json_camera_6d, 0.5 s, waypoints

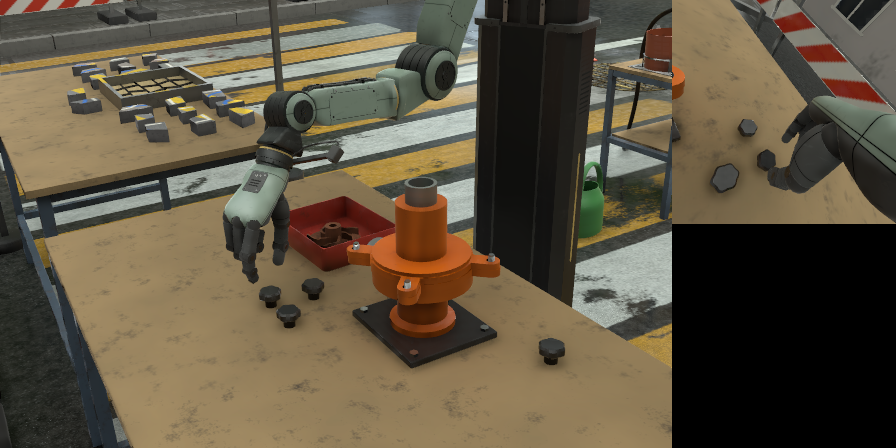R -119 69 1284, 5 91 41, -55 37 -75, 30, tips 19 22 148, 20 90 150, 8 52 89, -13 49 79. Base. Camera 1440, -5 -91 -41
{"arm": {"position": [-0.119, 0.069, 1.284], "rotation": [0.835, 0.189, -0.517, -0.548, 0.366, -0.752], "gripper": 0.030, "thumb": [0.019, 0.022, 0.148], "index": [0.020, 0.090, 0.150], "middle": [0.008, 0.052, 0.089], "ring": [-0.013, 0.049, 0.079]}, "base": [0.000, 0.000, 0.000]}

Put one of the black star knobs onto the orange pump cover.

{"arm": {"position": [-0.112, 0.112, 1.301], "rotation": [0.833, 0.190, -0.519, -0.551, 0.364, -0.751], "gripper": 0.030, "thumb": [0.020, 0.022, 0.148], "index": [0.020, 0.090, 0.150], "middle": [0.007, 0.053, 0.090], "ring": [-0.013, 0.049, 0.079]}, "base": [0.000, 0.000, 0.000]}
